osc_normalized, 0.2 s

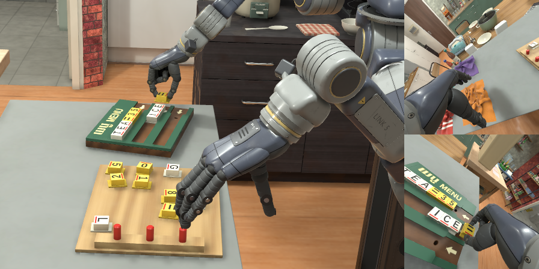R 430 -371 62, 1 -1 -100, 94 -34 2, 13, tips 15 27 124, 15 65 125, 6 45 62, -10 42 56, -22 41 51. L 428 548 249, 0 0 -100, -100 0 0, 96, tips 15 12 123, 21 -106 124, 4 -106 125, -13 -107 122, -28 -104 102. Base. Camera 596 1319 716, -15 -90 -41, -99 14 5

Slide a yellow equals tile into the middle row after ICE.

[-0.001, -0.009, -0.056, 0.001, 0.006, 0.011, 1.00, 0.000, 0.000, 0.000, 0.000, 0.000, 0.000, 0.000, 0.000, 0.000, 0.000, 0.000, 0.000, 0.000, 0.000, 0.000, 0.002, 0.000, -0.001, 0.000, 0.000, 0.000, -1.00, 0.000, 0.000, 0.000, 0.000, 0.000, 0.000, 0.000, 0.000, 0.000, 0.000, 0.000, 0.000, 0.000, 0.000, 0.000, 0.000, 0.000, 0.000]
